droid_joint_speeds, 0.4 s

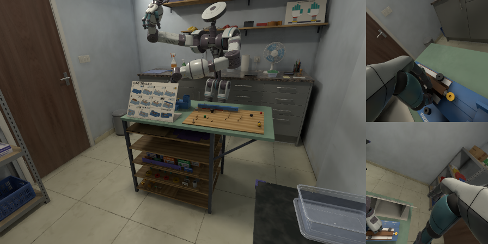R joints 113 47 -57 104 -104 106 -131, 650 -220 1494, 0 0 -100, 100 0 0, 119, tips 21 -14 152, 30 130 154, 6 130 155. L joints 87 29 -93 87 104 -51 -49, 659 -58 917, 1 0 -100, 12 99 1, 13, tips 21 -41 153, 34 -75 155, 8 -75 154. Torso joints 544. Base. Camera 1834 1043 1395, -70 -58 -41, -63 78 -4

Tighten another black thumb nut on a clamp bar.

[0.00, 0.00, 0.00, 0.00, 0.00, 0.00, 0.00, 0.00, 0.000, 0.000, 0.000, 0.000, 0.000, 0.000, 0.000, 0.000, 0.000, -0.01, 0.00, 0.01, -0.01, 0.02, -0.02, -0.07, 1.00, 0.000, 0.000, 0.000, 0.000, 0.000, 0.000, 0.002, -0.004, 0.001, 0.000, 0.000, 0.000, 0.000]
